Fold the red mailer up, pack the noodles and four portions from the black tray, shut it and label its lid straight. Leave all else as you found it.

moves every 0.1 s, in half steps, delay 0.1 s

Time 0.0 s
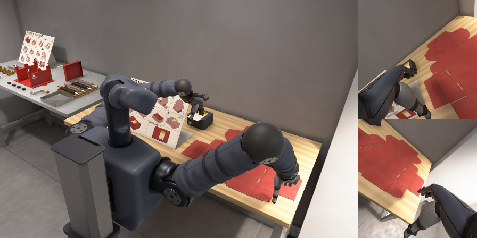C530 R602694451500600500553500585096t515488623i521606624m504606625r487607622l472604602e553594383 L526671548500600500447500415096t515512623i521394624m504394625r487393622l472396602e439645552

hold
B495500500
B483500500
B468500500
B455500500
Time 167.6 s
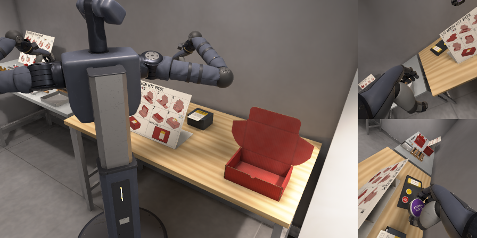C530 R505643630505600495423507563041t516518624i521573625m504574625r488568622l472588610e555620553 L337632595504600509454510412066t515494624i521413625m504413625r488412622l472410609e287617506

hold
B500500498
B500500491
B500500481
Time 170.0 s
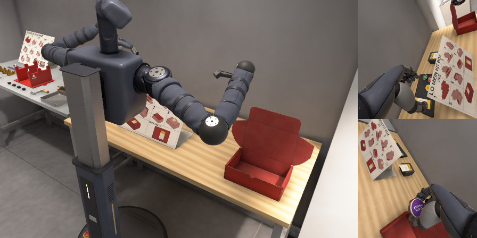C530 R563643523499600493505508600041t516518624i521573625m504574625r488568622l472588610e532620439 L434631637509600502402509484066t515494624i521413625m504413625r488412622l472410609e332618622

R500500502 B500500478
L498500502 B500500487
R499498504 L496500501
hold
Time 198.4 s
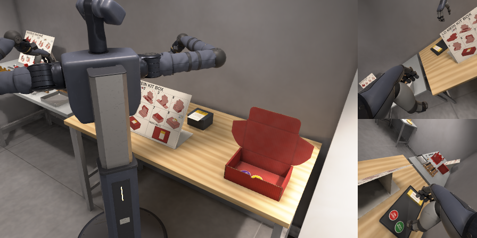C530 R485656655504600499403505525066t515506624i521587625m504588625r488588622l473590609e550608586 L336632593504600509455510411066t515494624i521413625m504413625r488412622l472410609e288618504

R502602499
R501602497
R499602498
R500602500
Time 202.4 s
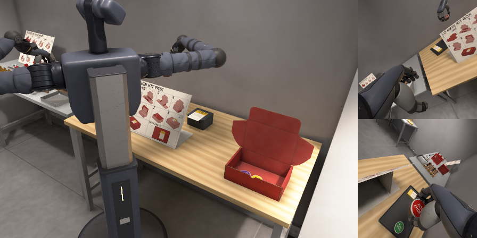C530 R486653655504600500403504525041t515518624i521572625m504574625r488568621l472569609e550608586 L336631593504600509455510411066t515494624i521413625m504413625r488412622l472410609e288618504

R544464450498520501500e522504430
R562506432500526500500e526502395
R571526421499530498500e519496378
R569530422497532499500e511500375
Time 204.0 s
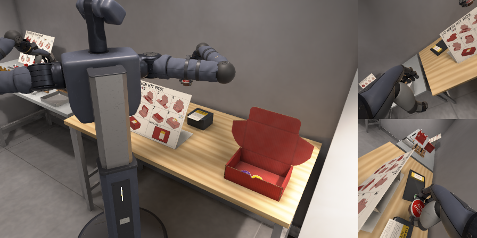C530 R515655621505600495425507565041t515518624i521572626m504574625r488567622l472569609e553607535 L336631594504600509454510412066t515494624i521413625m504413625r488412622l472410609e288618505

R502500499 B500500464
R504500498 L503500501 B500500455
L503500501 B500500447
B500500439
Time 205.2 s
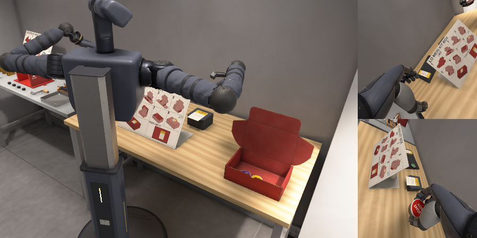C530 R557655558501600494471507596041t515517624i521572626m504574625r488567622l472569609e542607468 L391632632508600505414510450066t515494624i521413625m504413625r488412622l472410609e300618579

B500500430
B500500436
B500500443
B500500451
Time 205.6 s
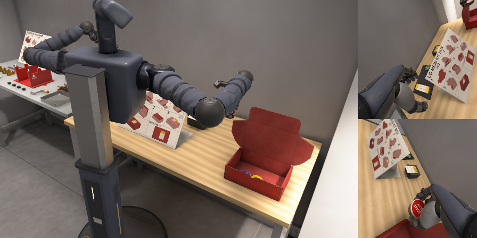C530 R562655531500600493492507599041t515517624i521572626m504574625r488567622l472569609e529607445 L415632637509600503405509469066t515494624i521413625m504413625r488412622l472410609e316618605

R499500502 B500500460
B500500470
B500500480
R499498502 L498500501 B500500490
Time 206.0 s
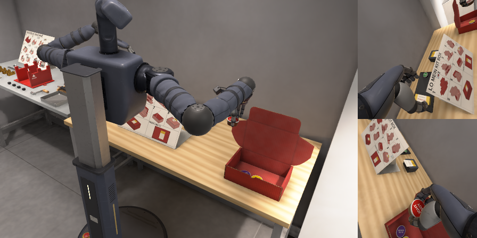C530 R563656516499600494503506600041t515517624i521572626m504574625r488567622l472569609e519607433 L429632637509600502403509480066t515494624i521413625m504413625r488412622l472410609e328618619

R499498504 L496500501
hold
hold
hold
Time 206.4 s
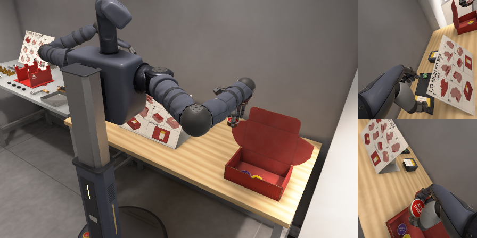C530 R563655515499600493504507600041t515517624i521572626m504574625r488567622l472569609e518607431 L429632637509600502402510481066t515494624i521413625m504413625r488412622l472410609e330618620

R522520485500504500500
R544540472500508500500
R560552462500512500500
R568560456498512499500
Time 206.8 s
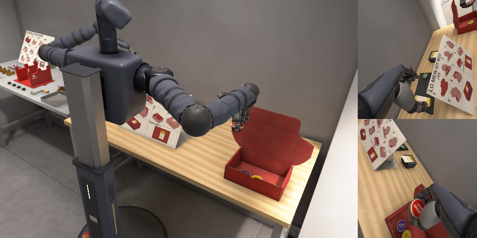C530 R569661511499600493508507599041t515517624i521572626m504574625r488567622l472569609e518608431 L429632637509600502402510481066t515494624i521413625m504413625r488412622l472410609e329618620

R570564454498512499500
R569562456498514499500e522520512
R569562456499514498500
R570562454499514498500
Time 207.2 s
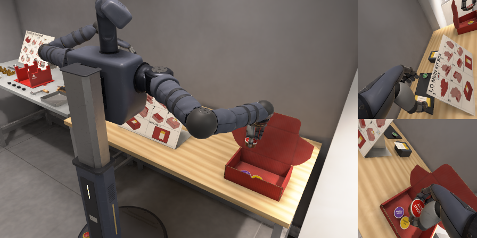C530 R584675502498600493518508598041t515517624i521572626m504574625r488567622l472569609e522611433 L429631637509600502402510481066t515494624i521413625m504413625r488412622l472410609e329617620

R570562452498514499500
R570564454498512499500
R562570461499512498500
R552578466499510498500
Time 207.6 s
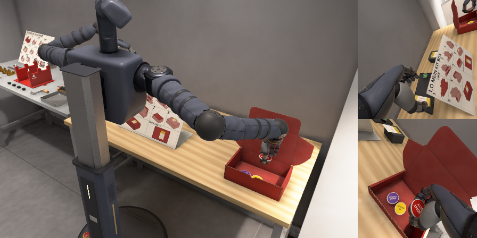C530 R599689492497600492527509596041t515517624i521572626m504574625r488567622l472569609e529615437 L429632637509600502402510481066t515494624i521413625m504413625r488412622l472410609e329617620

R532590480 L500500500
R512596495501502498500
R502592501
R500582500
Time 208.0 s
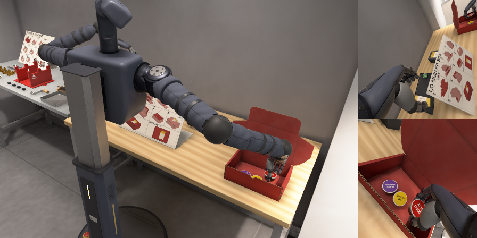C530 R605709488497600492531509595041t515517624i521572626m504574625r488567622l472569609e536622443 L430632637509600502402510481066t515494624i521413625m504413625r488412622l472410609e329617620

R499558502
R498534501
R498516499
hold
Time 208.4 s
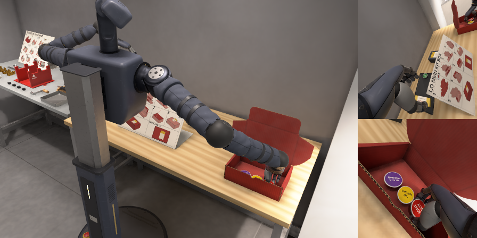C530 R605720488497600492531509595041t515517624i521572626m504574625r488567622l472569609e539629447 L430632637509600502402510481066t515494624i521413625m504413625r488412622l472410609e329617620

hold
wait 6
Rt500507499i500496499m500497499
R502500501t500501500i500499500m500499500
R503500503t500498500i500502500m500501500r500502500l500502500
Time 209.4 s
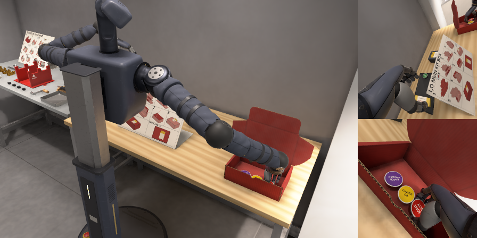C530 R605720488498600492531508595041t515517624i521572625m504574625r488567622l472569609e538629447 L429632637509600502402510481066t515494624i521413625m504413625r488412622l472410609e329617620

R503500505t500498500i500503500m500503500r500503500l500503500
R502500507t500497500i500504500m500504500r500505500l500505500
R503494505t500493500i500510500m500508500r500512500l500512500
R501466502t500490500i500512500m500510500r500517500l500517500
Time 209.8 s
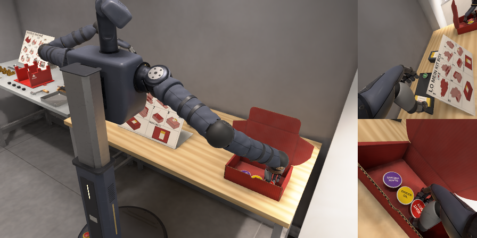C530 R606720489498600492531508595049t515514624i521576626m504578625r488571622l472574609e539629448 L430632637509600502402510481066t515494624i521413625m504413625r488412622l472410609e329617620

R499436502t500493500r500514500
R498412501t500497500r500509500e480460472
R493400502e475462471
R479398511500502500500e469462469
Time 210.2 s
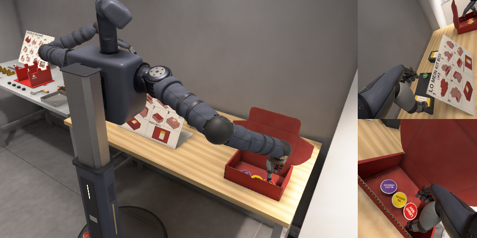C530 R606706489498600492531508595066t515506624i522587626m504587625r488587622l472589609e537623444 L430632637509600502402510481066t515494624i521413625m504413625r488412622l472410609e329617620

R463402521502506501500
R451412530502508501500
R441418534502508501500
R436422537502508501500
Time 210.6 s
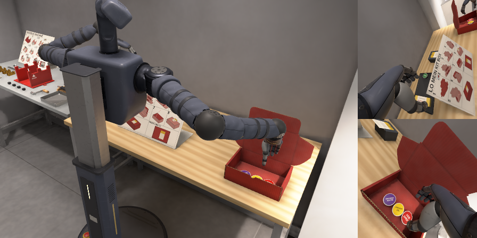C530 R597685495498600493535507593066t515506624i521587626m504587625r488588622l472589609e529614437 L429632637509600502402510481066t515494624i521413625m504413625r488412622l472410609e329617620

R436422539502508501500
R436424539502508501500
R436424537502508499500e459478483
R437422535502508499500
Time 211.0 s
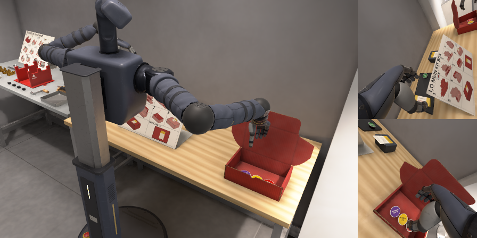C530 R583668503499600494541506591066t515506624i522587626m504587625r488588622l472589609e519606432 L429632637509600502402510481066t515494624i521413625m504413625r488412622l472410609e329617620

R437422535504508501500
R436426537504508501500
R440428538502508501500
R451440530502506501500
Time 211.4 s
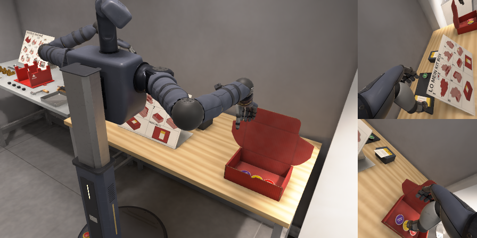C530 R570651511500600496546503589066t515506624i522587626m504587625r488588622l472589609e511601429 L429632637509600502402510481066t515494624i521413625m504413625r488412622l472410609e329617620

R463454523502504501500
R480476511
R493492502
R500500500
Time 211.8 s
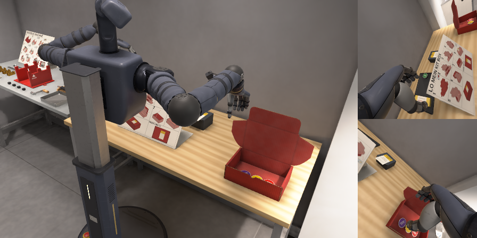C530 R563643515500600497549503587066t515506624i522587626m504587625r488588622l472589609e509597429 L429632637509600502402510481066t515494624i521413625m504413625r488412622l472410609e329617620

hold
hold
B500500505
B500500514
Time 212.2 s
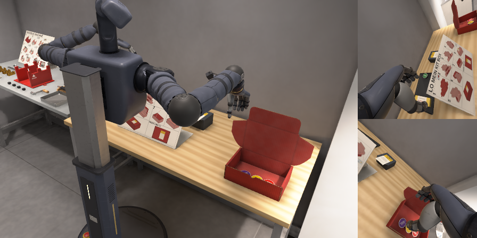C530 R563643515499600497548503587066t515506624i521587626m504587625r488588622l472589609e509598429 L429632637509600502402510481066t515494624i521413625m504413625r488412622l472410609e329617620

B500500525
L498500499 B500500536
R499500502 B500500545
L497500501 B500500553
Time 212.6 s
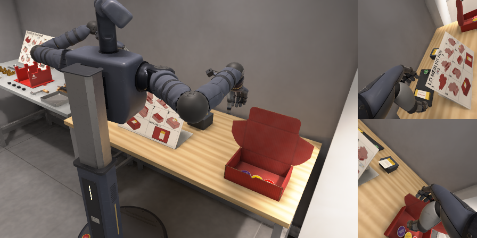C530 R563643526499600497541503591066t515506624i521587626m504587625r488588622l472589609e515598434 L419632637509600503404509472066t515494624i521413625m504413625r488412622l472410609e323617613

R499500502 L497500501 B500500560
B500500567
B500500573
L498500499 B500500577
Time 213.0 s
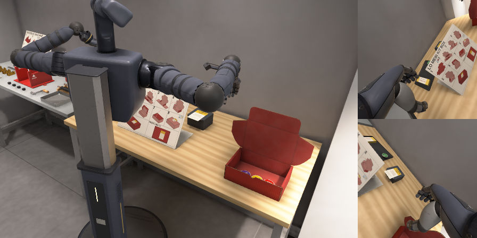C530 R559643552500600497523503597066t515506624i521587626m504587625r488588622l472589609e529597451 L397632633508600505411510455066t515494624i521413625m504413625r488412622l472410609e307617592

B500500579
B500500580
R500500500 B500500580
B500500579
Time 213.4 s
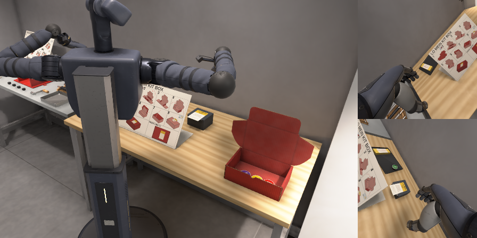C530 R547643582501600497499503600066t515506624i521587626m504587625r488588622l472589609e542597477 L371632623507600506424510435066t515494624i521413625m504413625r488412622l472410609e293617562

B500500576
B500500571
B500500565
B500500559
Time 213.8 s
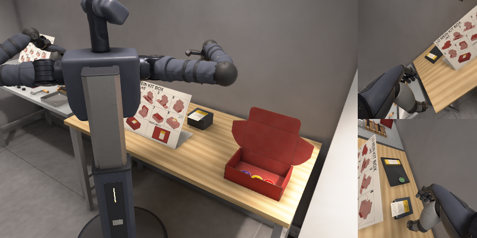C530 R530643607502600497477503597066t515506624i522587626m504587625r488588622l472589609e548597504 L349632607506600508441510420066t515494624i521413625m504413625r488412622l472410609e287617530

B500500552
B500500543
L501498502 B500500533
R502500499 B500500523
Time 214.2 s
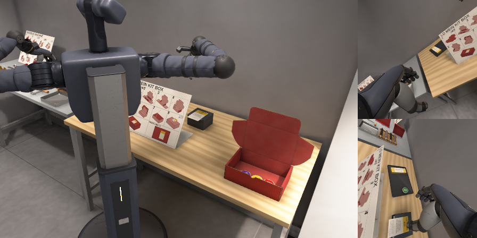C530 R516643621502600497463503593066t515506624i522587626m504587625r488588622l472589609e549597523 L337632595504600509453510412066t515494624i521413625m504413625r488412622l472410609e287617507

L503500501 B500500512
R504500498 L503500501
hold
hold
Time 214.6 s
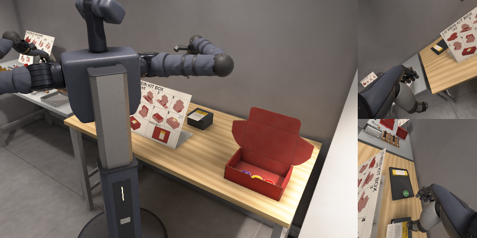C530 R513643624502600498460503592066t515506624i521587626m504587625r488588622l472589609e549597528 L335631592504600509456510411066t515494624i521413625m504413625r488412622l472410609e288617501

hold
hold
R488500529503506501500
R476500562503512501500
R468500585503514501500
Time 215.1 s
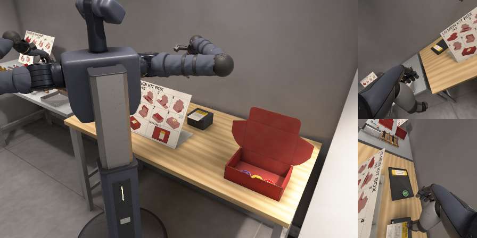C530 R512643626502600498462502592066t515506624i521587626m504587625r488588622l472589609e549597530 L335631592504600509456510411066t515494624i521413625m504413625r488412622l472410609e288617502

R465500597504518500500e521494608
R462500600507518501500e514504616
R461500599507518501500e507514616
R462502596505520502500e500522615
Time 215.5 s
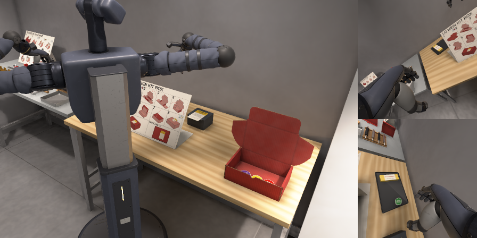C530 R505643646501600501473500596066t515506624i521587626m504587625r488588622l472589609e554595554 L335632592504600509456510411066t515494624i521413625m504413625r488412622l472410609e288617502

R466512594505518502500e492530610
R470540580505514502500
R479570559504512500500
R489590531
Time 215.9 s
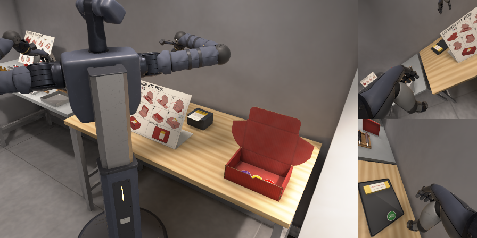C530 R497647665499600503486496599066t515506624i521587626m504587625r488588622l472589609e552601577 L335632592504600509456510411066t515494624i521413625m504413625r488412622l472410609e288617502

R497602508
R501606497
R503606497
R502606499
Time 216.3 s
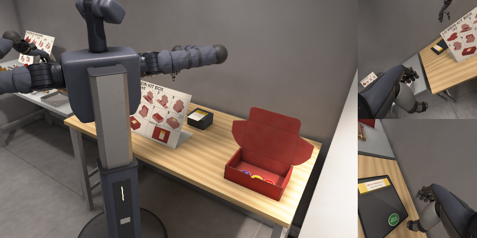C530 R496668670499600505488495599066t515506624i521587626m504587625r488588622l472589609e551603584 L335631592504600509456510411066t515494624i521413625m504413625r488412622l472410609e288617502

R500606500
R500604500
R502600499
R501584497
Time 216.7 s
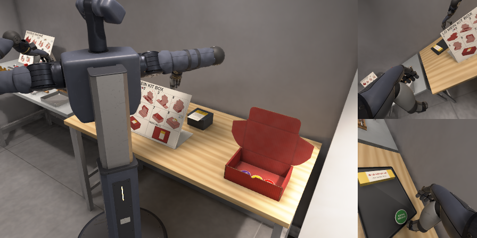C530 R496691670499600505488495599066t515506624i521587626m504587625r488588622l472589609e548607590 L335631592504600509456510411066t515494624i521413625m504413625r488412622l472410609e288617502

R499562498
R500532500
hold
hold
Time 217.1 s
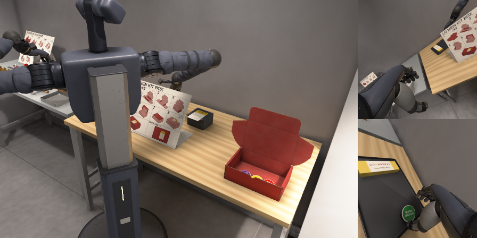C530 R496705669499600505488495599066t515506624i521587626m504587625r488588622l472589609e546612596 L335631592504600509456510411066t515494624i521413625m504413625r488412622l472410609e288617502

hold
hold
hold
R499500503
hold
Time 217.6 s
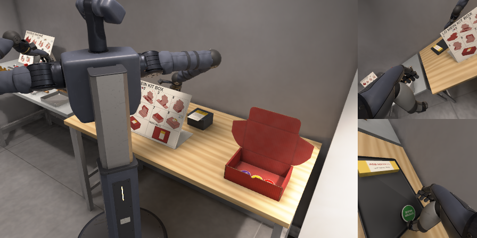C530 R496705669499600505488495599066t515506624i521587626m504587625r488588622l472589609e546612595 L335631592504600509456510411066t515494624i521413625m504413625r488412622l472410609e288617502

R498498501
hold
hold
R502520499t500505500i500496500m500496500r500496500l500496500
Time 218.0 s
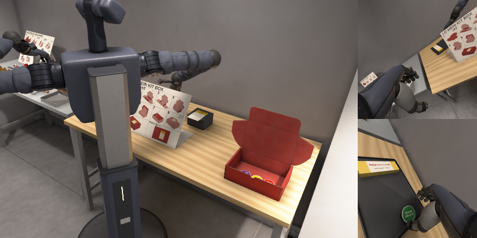C530 R496705670499600505488495599066t515506624i521587626m504587625r488588622l472589609e546612596 L335631592504600509456510411066t515494624i521413625m504413625r488412622l472410609e288617502

R502540499t500506500m500495500r500495500l500495500
R502550499t500506500i500496500m500495500l500495500
R503548501t500505500i500495500m500495500r500495500l500496500
R502546499t500504500i500495500m500495500r500495500l500495500
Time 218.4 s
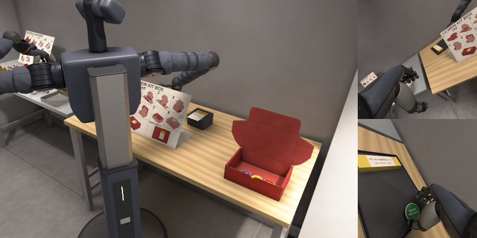C530 R496713670499600505488495599056t515512624i521583626m504582625r488583622l472584609e544615598 L335631592504600509456510411066t515494624i521413625m504413625r488412622l472410609e288617502

R502540499t500504500i500495500m500495500r500495500l500495500
R501524497t500499500i500495500m500495500r500495500l500495500
Ri500495500m500501500r500495500l500495500
R500500500i500495500r500495500l500495500
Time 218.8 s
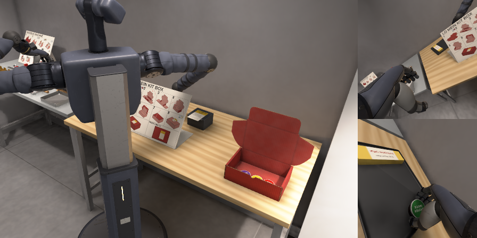C530 R497720670499600505488495599047t515514624i521576626m504576625r488577622l472577609e542619601 L335631592504600509456510411066t515494624i521413625m504413625r488412622l472410609e288617502

Ri500494500r500495500l500495500
Rt500499500i500494500r500494500l500495500
Ri500494500r500494500l500495500
Rt500502500i500499500r500498500l500499500
